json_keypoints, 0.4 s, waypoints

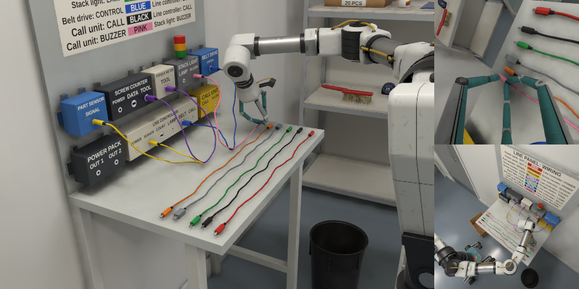R 660 -484 29, 1 -55 -83, -2 83 -55, 14, tips 0 -25 200, 8 3 198, -6 4 198. Base. Camera -56 759 584, 54 -73 -41, -81 -58 -4
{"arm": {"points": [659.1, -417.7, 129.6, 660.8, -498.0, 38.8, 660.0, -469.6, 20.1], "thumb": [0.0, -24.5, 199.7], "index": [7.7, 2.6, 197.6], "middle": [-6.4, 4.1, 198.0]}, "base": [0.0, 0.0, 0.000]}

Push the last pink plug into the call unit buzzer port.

{"arm": {"points": [626.9, -410.6, 186.4, 650.0, -473.6, 86.4, 643.9, -457.2, 76.7], "index": [-2.5, 1.8, 194.2], "middle": [3.4, 3.7, 194.9]}, "base": [0.1, 0.0, 0.000]}
